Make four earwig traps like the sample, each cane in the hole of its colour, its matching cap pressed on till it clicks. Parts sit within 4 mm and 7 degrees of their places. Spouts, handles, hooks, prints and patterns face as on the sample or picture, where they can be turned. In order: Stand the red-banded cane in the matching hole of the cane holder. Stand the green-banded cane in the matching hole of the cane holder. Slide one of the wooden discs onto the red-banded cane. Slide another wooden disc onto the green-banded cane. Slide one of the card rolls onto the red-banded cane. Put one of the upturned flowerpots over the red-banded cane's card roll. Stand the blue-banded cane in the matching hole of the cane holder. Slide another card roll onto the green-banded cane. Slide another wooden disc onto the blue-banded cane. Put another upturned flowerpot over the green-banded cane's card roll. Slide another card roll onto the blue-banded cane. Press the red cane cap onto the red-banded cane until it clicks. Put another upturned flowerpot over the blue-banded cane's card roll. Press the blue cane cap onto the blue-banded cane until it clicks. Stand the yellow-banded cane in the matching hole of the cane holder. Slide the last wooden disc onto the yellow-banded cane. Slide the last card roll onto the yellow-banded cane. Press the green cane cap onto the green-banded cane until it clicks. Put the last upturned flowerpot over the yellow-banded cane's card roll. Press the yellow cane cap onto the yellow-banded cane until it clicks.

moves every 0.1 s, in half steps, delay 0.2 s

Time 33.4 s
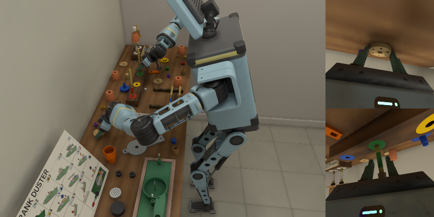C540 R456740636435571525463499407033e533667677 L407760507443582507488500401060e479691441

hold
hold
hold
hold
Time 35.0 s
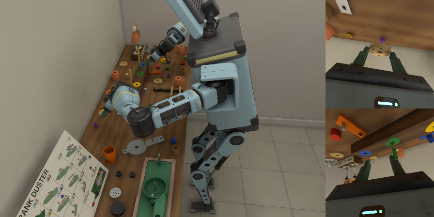C540 R470734649437572528459499409069e559668683 L420732525445582516471500404060e475676443

R437518589495524493500 L545428575500518500500e483464540
R421518574496524495500 L543424576502520499500
R414524562495524493500 L540426575499520498500
R405524548495524493500 L541424577500520500500
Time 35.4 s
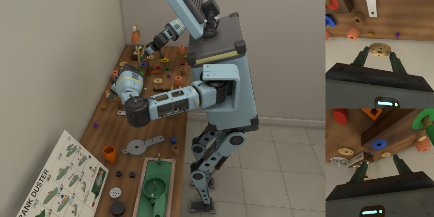C540 R460737670446576536444499417074e551666682 L430716540448582524458499409060e471668451

R401528539496522495500 L542428580500518500500
R402532528496522495500 L544436584500518500500e490460565
R403536521496522495500 L545446586500518500500e493464567
R418538513496518495500 L542464578502516499500e498476563
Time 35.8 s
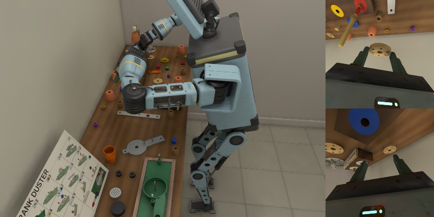C540 R437744681457580542429499429074e528667674 L440698559453582531444499417060e468660464

R436536511497514497500 L537480565502512499500
R459530509497508499500 L528492547
R481528505500504500500 L519502529
R492514503 L507502514
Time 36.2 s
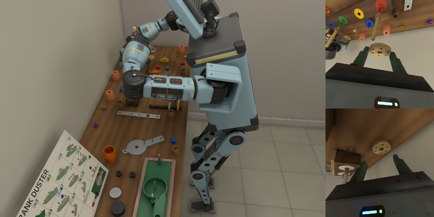C540 R423751684464582544422500437074e512673663 L448693574456582536437500422060e468657476

hold
R500500500
hold
L500502500
